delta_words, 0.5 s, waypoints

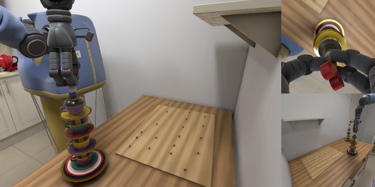R -220 135 461, 0 100 0, 11 0 -99, 1, tips 0 -12 158, 15 11 159, -15 12 160. Base. Camera 475, 0 35 94, 100 1 0

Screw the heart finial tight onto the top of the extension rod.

R right 4 near 1 cw 54 close 1t500511493i500490495m500490495 B500500500
